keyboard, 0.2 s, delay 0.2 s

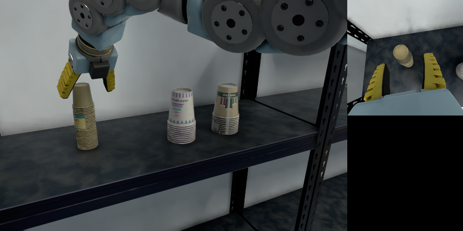R -196 163 601, -35 77 53, 83 0 56, 78. Camera 316, 0 35 94, 100 0 0

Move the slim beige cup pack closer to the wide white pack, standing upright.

> a6 f15 w9 x1
